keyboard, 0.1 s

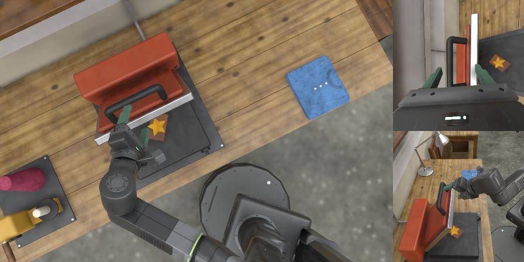R -171 820 93, 3 64 77, 39 70 -60, 81. Camera 1281, -1 100 8, 100 1 0

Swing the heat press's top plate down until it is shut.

> a4 r2 w9 e1 j1
